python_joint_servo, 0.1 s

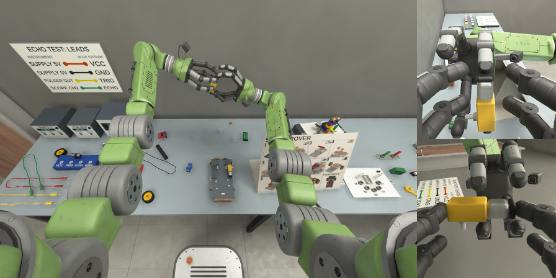R joints 8 32 37 25 140 -106 -50, 684 -34 1240, 15 95 29, 1 -29 96, 59, tips 18 -42 147, 18 33 147, -18 50 147, -18 -50 147. L joints 2 64 7 39 127 -134 67, 668 -19 1258, -15 -95 -29, -99 16 0, 34, tips 18 25 147, 18 -25 146, -18 -25 147, -18 25 146. Torso joints 765. Base. Head 0 52. Camera 112 0 1605, 62 0 -79, 0 -100 0
right.servo_j([0.131, 0.558, 0.651, 0.438, 2.443, -1.844, -0.874])
right.gripper.move(0.059)
right.move_thumb(0.018, -0.042, 0.147)
right.move_index(0.018, 0.033, 0.147)
right.move_middle(-0.018, 0.050, 0.147)
right.move_ring(-0.018, -0.050, 0.147)
left.servo_j([0.035, 1.125, 0.123, 0.684, 2.223, -2.340, 1.168])
left.gripper.move(0.034)
left.move_thumb(0.018, 0.025, 0.147)
left.move_index(0.018, -0.025, 0.146)
left.move_middle(-0.018, -0.025, 0.147)
left.move_ring(-0.018, 0.025, 0.146)
torso.move(0.765)
base.move(0.000, 0.000, 0.000)
head.move(0.000, 0.902)

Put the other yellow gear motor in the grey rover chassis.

right.gripper.move(0.044)
right.move_thumb(0.018, -0.030, 0.145)
right.move_index(0.018, 0.025, 0.145)
right.move_middle(-0.018, 0.050, 0.146)
right.move_ring(-0.018, -0.050, 0.146)
left.servo_j([0.055, 1.150, 0.116, 0.653, 2.245, -2.369, 1.171])
